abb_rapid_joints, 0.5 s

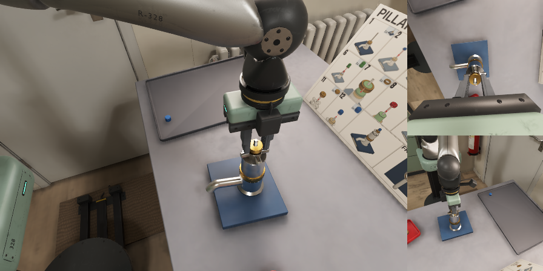R joints -13 47 -34 69 26 71 78, 674 -58 178, 0 0 -100, 99 -15 0, 26. Torso joints 482. Base. Camera 527 -292 530, 13 63 -76, 95 -31 -9
MoveAbsJ [-13.1,47.4,-33.7,68.7,25.6,70.9,78.3], vmax, fine, tool0;
g_MoveTo 26.2;
Set_torso [481.6];
Set_base [0.0,0.0,0.0];

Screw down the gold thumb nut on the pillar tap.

MoveAbsJ [-18.1,50.4,-44.3,68.8,34.2,73.4,121.6], vmax, fine, tool0;
g_MoveTo 0.1;
Set_base [0.0,0.1,0.0];
